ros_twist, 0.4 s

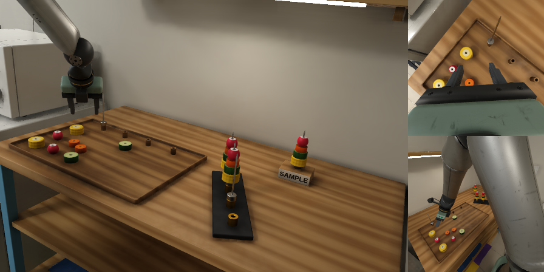R 555 23 109, 36 34 -87, 69 -73 0, 60. Base. Camera -179 -795 454, 82 44 -36, 49 -86 8

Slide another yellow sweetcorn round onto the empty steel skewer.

twist: {linear: {x: 0.045, y: 0.142, z: -0.064}, angular: {x: 0.01, y: 0.00, z: 0.04}}
gripper: {position: 0.060}
cmd_vel: {linear: {x: 0.000, y: 0.000}, angular: {z: 0.000}}
